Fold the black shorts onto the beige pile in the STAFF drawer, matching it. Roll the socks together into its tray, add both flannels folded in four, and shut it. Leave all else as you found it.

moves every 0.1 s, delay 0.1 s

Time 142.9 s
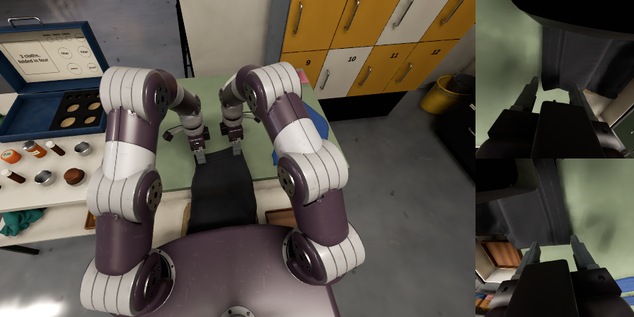C558 R495671369503599488478512597062e514567329 L463672360502599488522488403063e455562320 E492558

R498514504499500500500 L501513501499504499500
R498516506 L501516502499504500500
R499514505 L501515502499504500500
R500508502500500500500 L501508500
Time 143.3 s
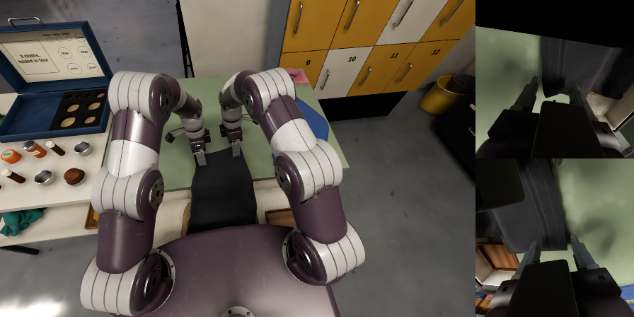C558 R494677371503599487478514596062e513572331 L463678361502599487517486402063e455566323 E492558

R500502500
L500499499
hold
hold
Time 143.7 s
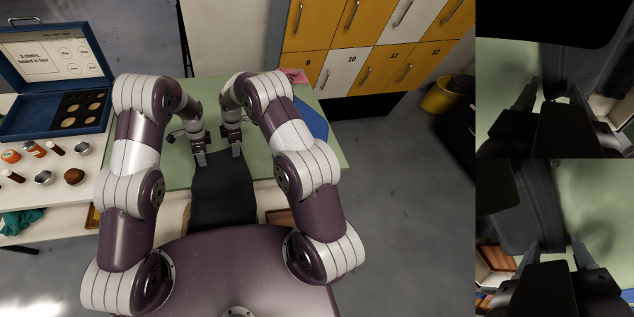C558 R494679372503599486478514596062e512575333 L463679361502599486516486402063e456568324 E492558

R500502499 L500502499
R500505499 L500504499
R500507499 L500505499
R500507499 L500505499
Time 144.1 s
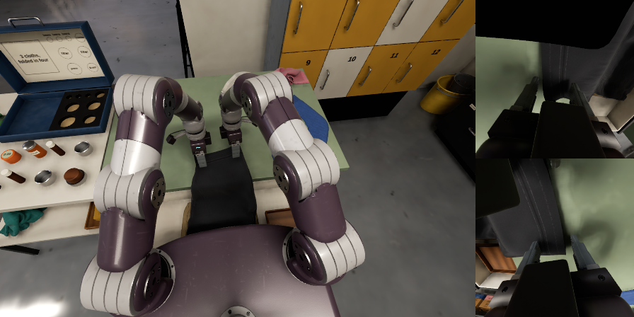C558 R494680372503599487478514596062e512575333 L463681361502599486516486402063e456569325 E492558

R500507499 L500506499
R500506499 L500505499
L500503499
hold
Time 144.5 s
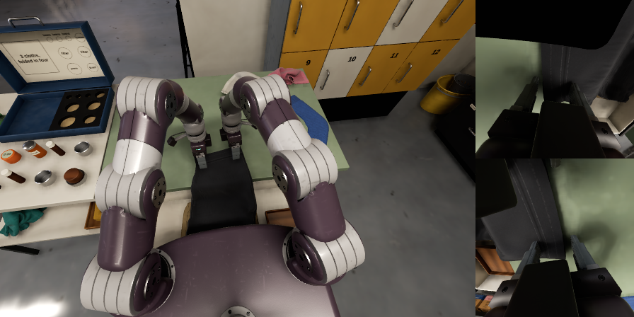C558 R494683372503599486478514596062e512578334 L463683361502599486516486402063e456571326 E492558

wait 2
R500501499 L500500500
R500502499
L500500499
hold
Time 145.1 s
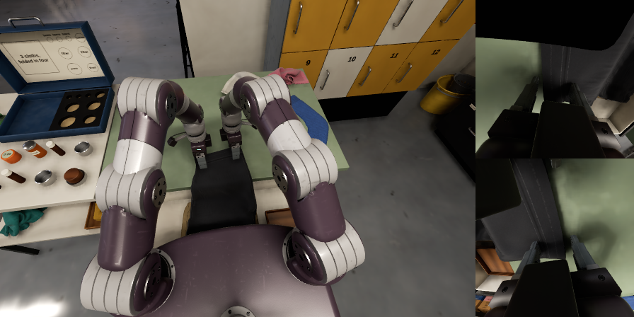C558 R494683372503599487478513597062e512578334 L463684361502599486516486402063e456572326 E492558

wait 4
L500500500
hold
hold
hold
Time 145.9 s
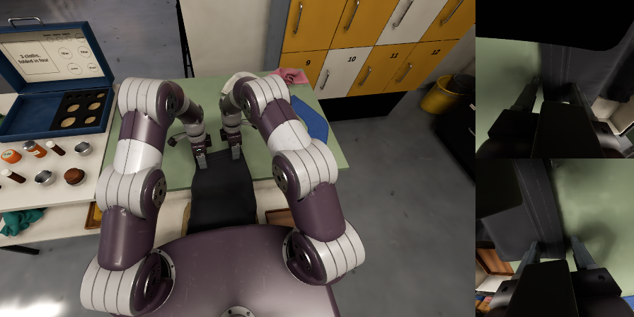C558 R494683372503599487478513597062e512578334 L463684362502599486516486402063e456572326 E492558

L500500500
L500501500
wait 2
L500501499
hold
L500502499
hold
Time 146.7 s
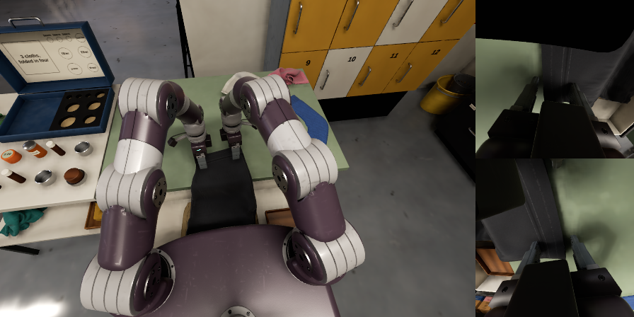C558 R494683372503599487478513597062e512578334 L463685362502599487516487402062e456572327 E492558

hold
R501502498499500500494 L500501498499500500494
R501502497498500500489 L500502497498500500489
R501502497498500499500 L500502496
R501502496498500499494 L501501496498500499494
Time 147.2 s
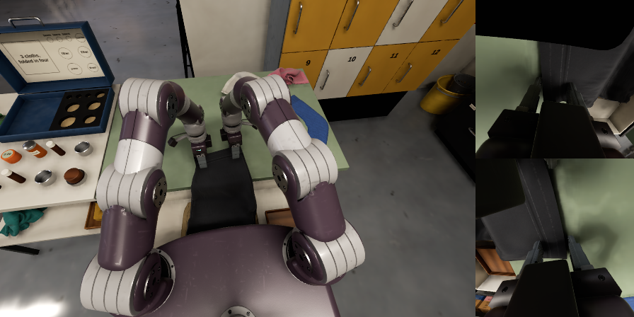C558 R494683372503599486478514596051e512578334 L463685361502599486516486402051e456572327 E492558

R501502495
R501502495498500500494 L501501496498500499494
R501502494497500499500 L501502495
R501502495497500499494 L500502496498500500494
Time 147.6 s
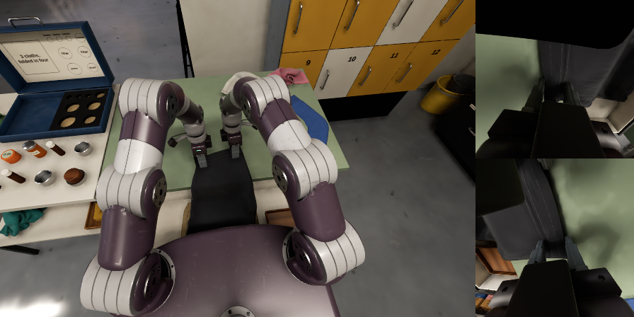C558 R494683371503599485478516596040e512578334 L463685360503599484516484403040e456572326 E492558

R502502494 L501502495
R502502495498500500494 L501501495498500499494
R502502494497500499500 L501502494497500499500
R501502495497500499493 L500502496498501500494
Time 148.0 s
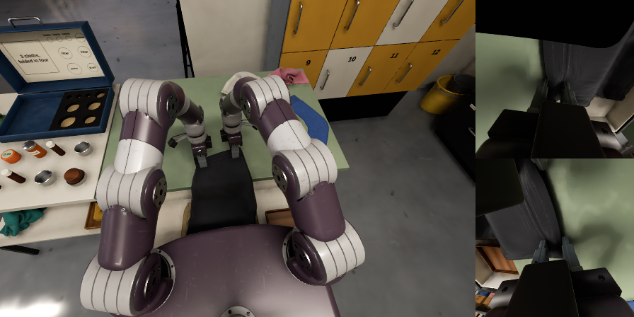C558 R495683370504598482478518596030e512578334 L464685359503598482516482403029e456573327 E492558

R502502495 L500502495498501500500
R501501496498500500494 L500502496498500499494
R502502495 L500502496
R502502497499499499500 L500502497499500500500
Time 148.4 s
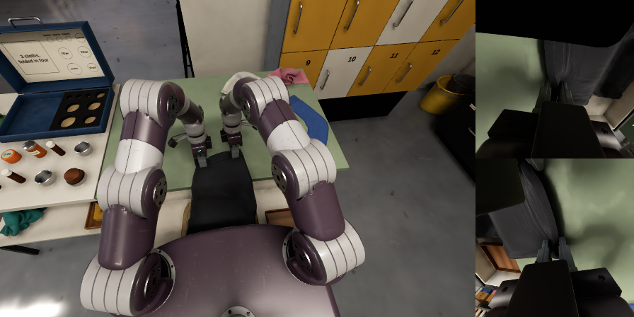C558 R495684369504598479478521595019e512579335 L464685358504598479515479403018e456573327 E492558

L500501497
R501502498499500500500
hold
R501502498500500500490 L500502498500500500491
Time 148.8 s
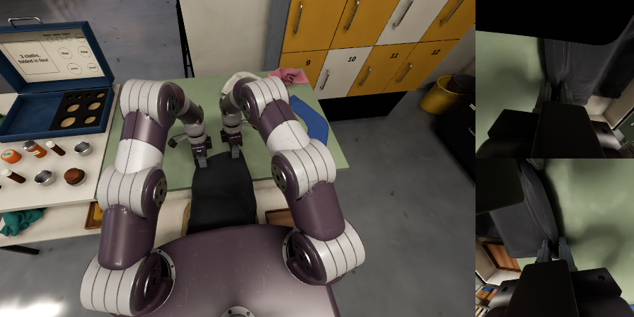C558 R495684368505597478478522595019e512579335 L464685358504598478515478404018e456573327 E492558

R501502498500500499491 L500502498500500500491
R501502498500500499493 L500502499500500500494
R501502498500500500494 L500502499500500500494
R501503498500500500495 L499502499500500500495
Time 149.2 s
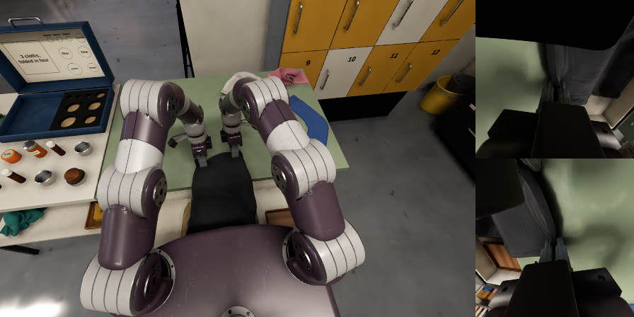C558 R495683368505597478478522595007e512579335 L464685358504598478515478404011e456574327 E492558

L499502499500500500495
L500502499500500501495
hold
hold
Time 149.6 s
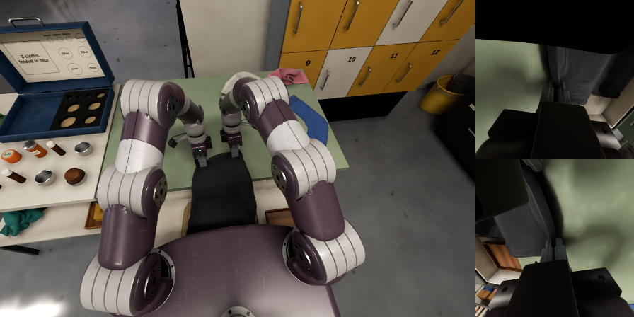C558 R495683368505597478478523595006e512579335 L464685358503598478516478404011e456574328 E492558

R503496498502502500500 L500494498502501500500
R504487497505503501500 L501485498504502500500
R504481496506504501500 L502480498506502501500
R504478495506505501500 L502478497506501502500
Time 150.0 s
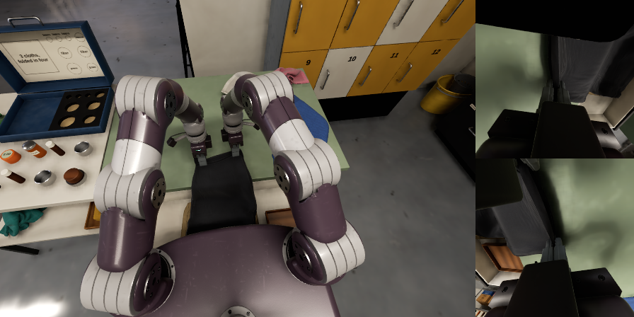C558 R496680367503598482481518596005e513575332 L464681357503598482514482403010e456570325 E492558

R504478496506505501500 L502478497505501501500
R504479496505504500500 L502479498505502501500
R505481493504502500500 L502481495504501501500
R505483490503501500500 L503483491503500501500
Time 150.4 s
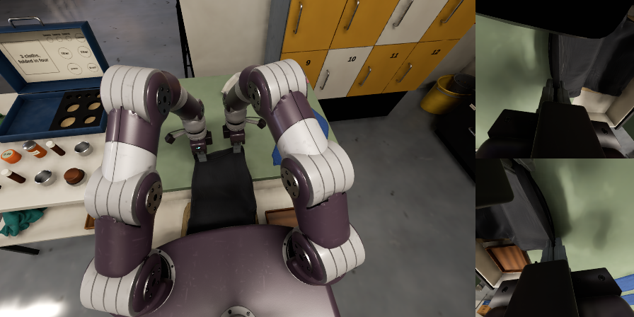C558 R497671365501600490487510599005e515565327 L465671357501600491512490401010e457561319 E492558

R505483488503500500500 L504484489503500501500
R505483488503500500500 L504483489503500500500
R505483488503500500500 L503483489502500500500
R504483488503500500500 L503484490502500501500
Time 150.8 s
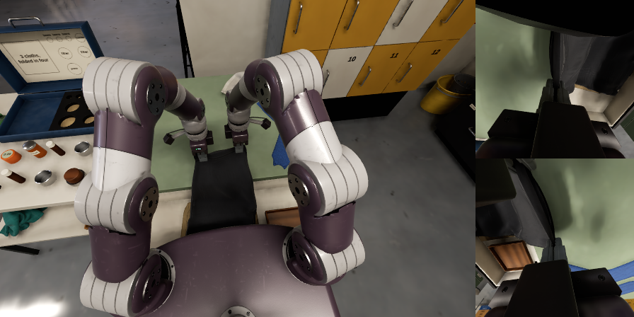C558 R499663361500600495488505599005e517557320 L467664352501600495513495401010e457553312 E492558

R505483488502500500500 L504483490503500501500
R505483488502500500500 L504483490503501500500
R505483488503500500500 L503483489503500500500
R504483488503500500500 L503483489503500501500
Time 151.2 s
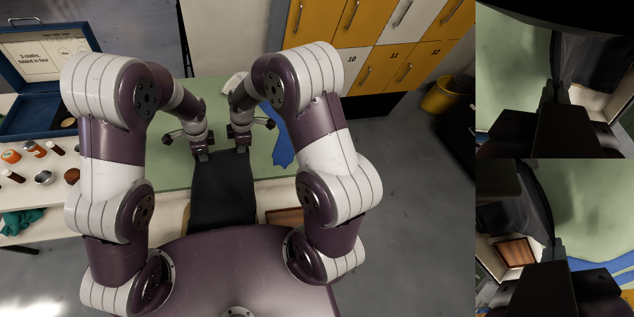C558 R501656356500600500488500599005e520549313 L469657348501600500512500401010e457547305 E492558

R504483488503500500500 L504483490503500501500
R505484488503500500500 L504483490502500501500
R505484488503500500500 L504483490502500501500
R505483488503500500500 L504484489503500500500
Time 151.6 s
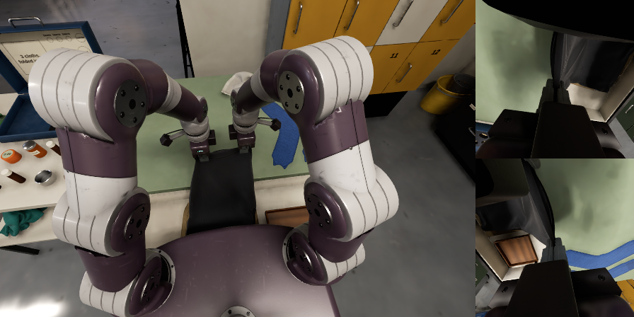C558 R503649351499600505488495599005e523543304 L470650344499600504512504401010e457541297 E492558

R505483488502500500500 L504484489503500500500
R504484489502500500500 L503484490503500501500
R502490493 L502490494
hold
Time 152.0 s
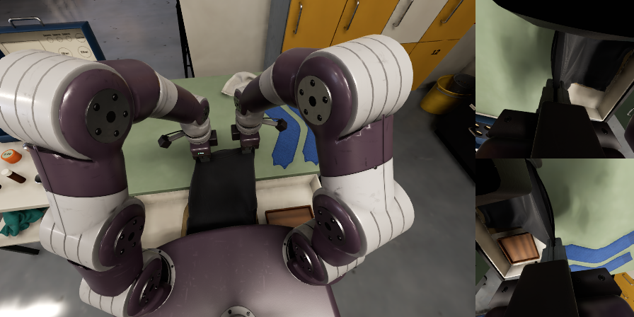C558 R504642346499600509488491599005e527538296 L472643341499600509513509401010e457537289 E492558

hold
L499499500
hold
R501499499501500500500
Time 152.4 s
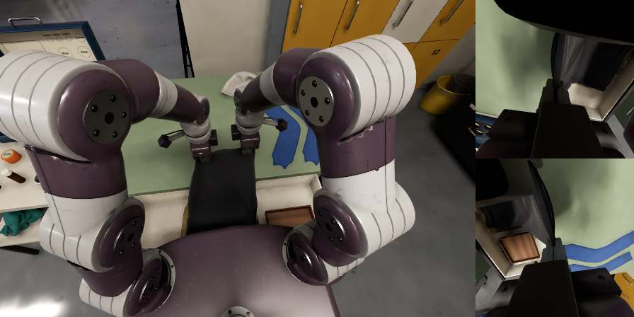C558 R504642346499600508488492599005e527538295 L472643340499600509513509401010e457536288 E492558

R500499500 L500499499
R500499501 L500499501 B498500500
R500499503 L499499503 B497500500
R499499503 L498499503 B495499500
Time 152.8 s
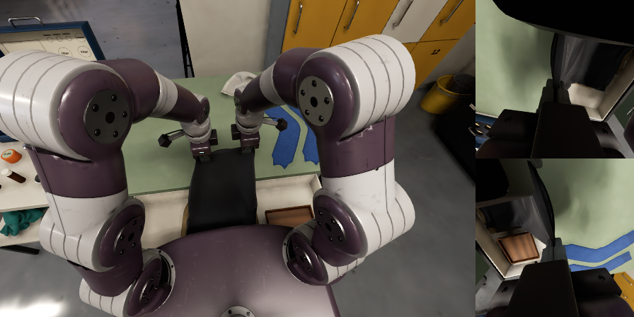C558 R504642347499600508488491599005e527538295 L472643341499600509512509401010e457537288 E492558

R499499504 L498499505 B494499500
R499499506 L498499506 B492499500
R498499508 L498498507 B491499500
R498499509 L498498509 B490499500
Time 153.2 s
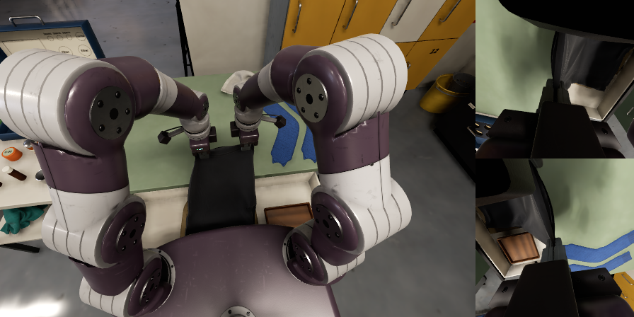C558 R504642350499600508488491599005e526539297 L471643344499600509512509401010e456537290 E492558

R498498510 L497499510 B489499500
R498499511 L497499511 B488499500
R498499512 L497499511 B487499500
R497499512 L496499512 B486499500
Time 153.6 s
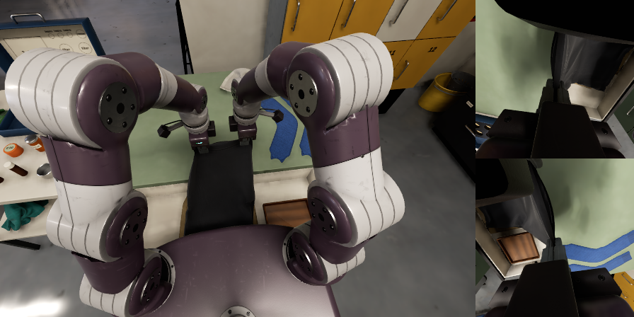C558 R503642355499600508488492599005e525540301 L470643349499600509513509401010e456539294 E492558

R497499513 L496498513 B485499500
R497499514 L496498514 B485498501
R497499514 L496499515 B485498501
R497499514 L496499515 B484498500
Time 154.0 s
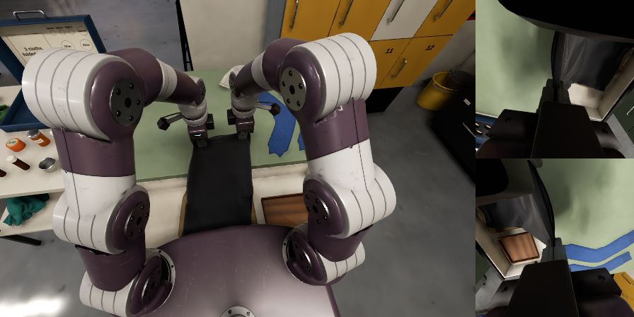C558 R501642361499600508488492599005e524542306 L469643355499600509513509401010e456541298 E492558

R497499515 L496499515 B484499500
R497499515 L496498514 B484499500
R496499515 L495498514 B484498500
R496499514 L495499514 B484498500
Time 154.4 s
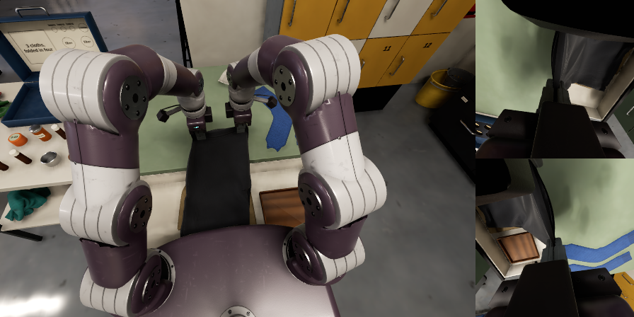C558 R500642368499600508488492599005e522545310 L467643362499600508513509401010e456544302 E492558

R498499514 L497499514 B484498500
R498499514 L497499514 B485499500
R497499513 L496498513 B486499500
R496499512 L495498512 B486499500
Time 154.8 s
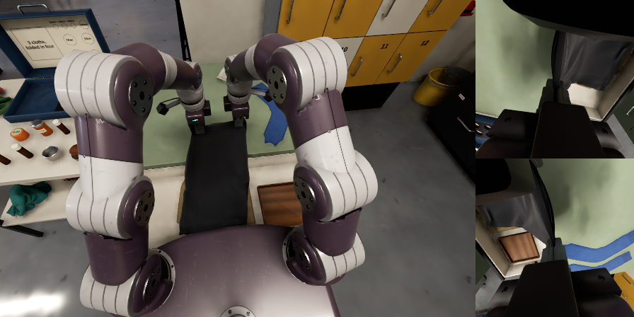C558 R498642375498600508488492599005e521549315 L466643369499600509512509401010e455547307 E492558

R497499511 L496499511 B487498500
R499499510 L498498510501501500500 B488498500
R499499510 L498498509 B490499500
R499499508 L497499508 B491499500
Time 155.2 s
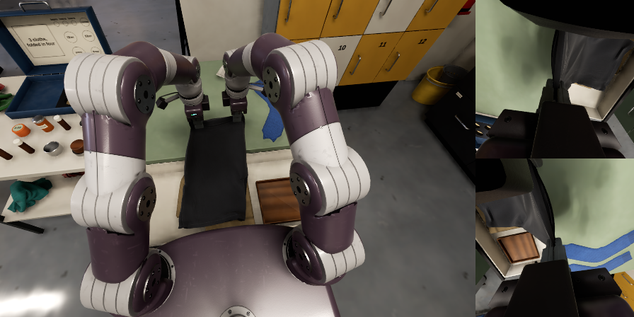C558 R497642380498600508488491599005e520552318 L464643374499600509512509401010e455550310 E492558

R498499507 L497499507 B492499500
R499499506 L498499506 B493500501
R500499504 L498498504 B494500500
R499499503 L498499502 B496499500
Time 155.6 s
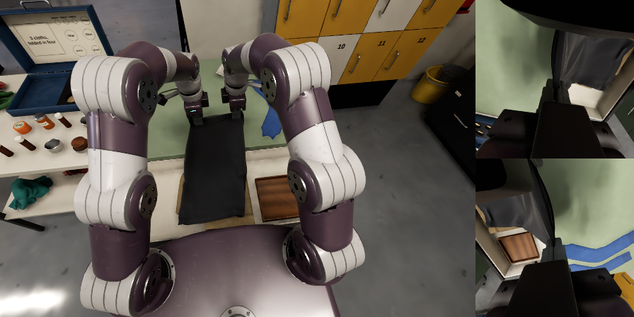C558 R496642383498600508488491599005e519554320 L464643377499600509512509401010e455552312 E492558

L499499501 B497499500
R501499501
hold
hold
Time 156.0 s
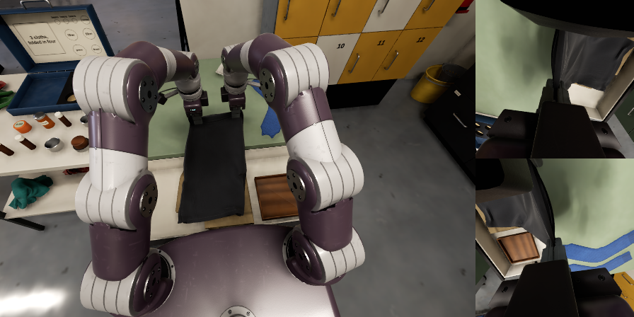C558 R496642384498600509488491599005e519555321 L463643378499600509512509401010e454552312 E492558

R500499499 L500499499
hold
R500497501502500500500 L499497501502500500500
R499495506506500501500 L498494506506500501500
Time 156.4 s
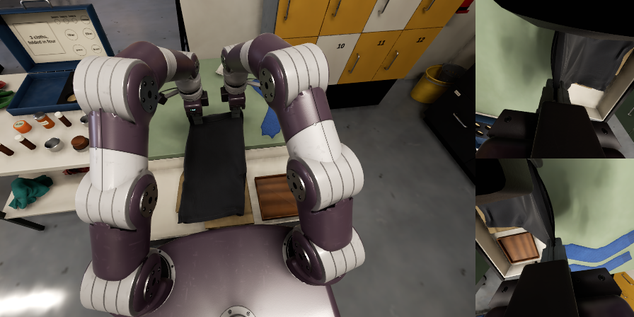C558 R496642384499600509488491599005e519555321 L464644378499600509512510401010e455552312 E492558

R498493509509500501500 L498492509509500501500
R498492510510500501500 L498492509510500502500
R498492510510500501500 L497492510510500502500
R498492510510500501500 L497492510509500501500
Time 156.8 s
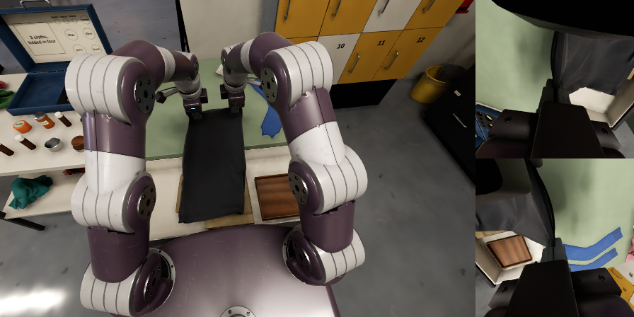C558 R495640389497598521488478597005e520553319 L463641383497597522511522403010e455550310 E492558

R498492511510500501500 L497491510509499501500
R498491511510500501500 L497491511510500502500
R498491510510501501500 L497491510510500502500
R499492510510501501500 L497491510510500502500
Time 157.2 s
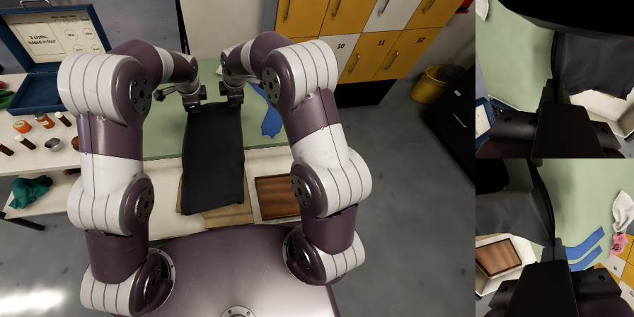C558 R494636394495593535488464593005e520551316 L462638388496593536511536407010e454548308 E492558

R499493508508500501500 L498493507508500501500
L499496502
hold
hold
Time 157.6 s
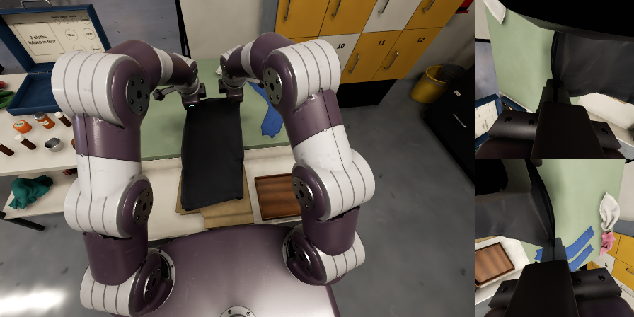C558 R493635397494590543489456589005e520550315 L461636391495590544511544411010e454547306 E492558

hold
R501499499
hold
hold
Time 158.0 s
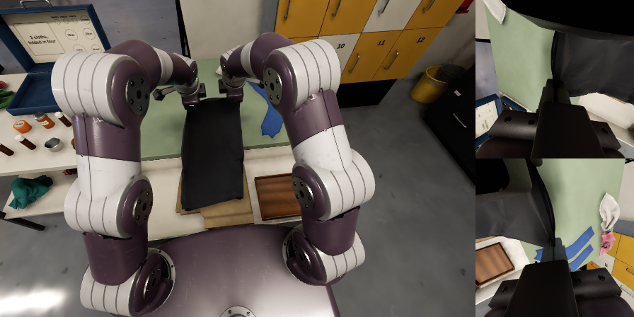C558 R493635397494590543489456589005e520550315 L461636391495590544511544411010e454547306 E492558

hold
R501500498 L500500498
R502503492498500499500 L501503492498500500500
R504506485496500499500 L502506486495500500500
R504507483495500499500 L502507483494500500500
R504507482494501499500 L502507483495500499500
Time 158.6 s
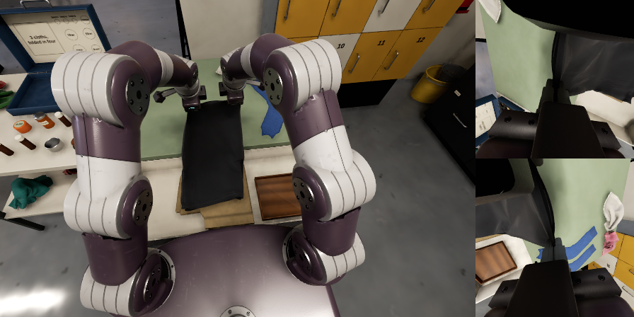C558 R494636394495591541489459590005e520549314 L462637388495591540511541409010e455547306 E492558

R504508482494501499500 L503507483495500499500
R504508482494500499500 L503508483494500499500
R503508482494500499500 L503508483494500500500
R503508483494500499500 L503507483494500500500
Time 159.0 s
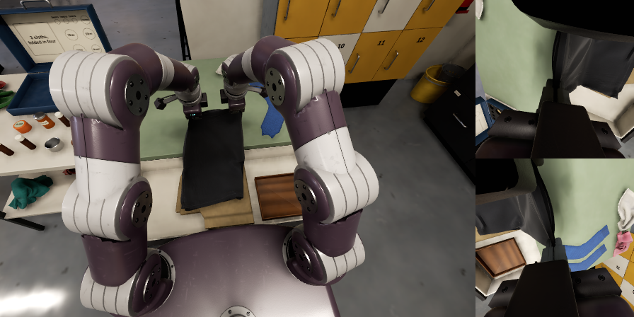C558 R495640387496594533489467594005e521549313 L463641381496594533511533406010e455546305 E492558

R504508482494500499500 L503507483494500499500
R504507482495500499500 L502508483494500499500
R503508484496500499500 L502508485495500499500
R502509486496500499500 L501509487496500500500
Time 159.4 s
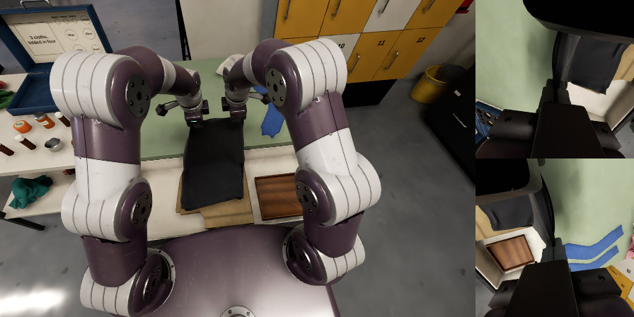C558 R496644379497597525488475596005e521548312 L464645374497597525512525404010e455546305 E492558

R502509487496500499500 L501509487497500500500
R502510487496500499500 L501509488497500500500
R502509486496500500500 L501510488496500499500
R502509486497500500500 L501510487496500499500
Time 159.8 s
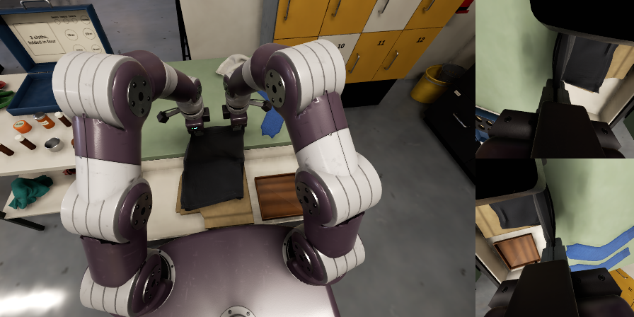C558 R497648374498598520488480597005e520549312 L464649369497598520512520403010e456547305 E492558

R502510487497500499500 L501509487497500500500
R502509488496500499500 L501508488497500500500
R501505492 L501505492
L500502497
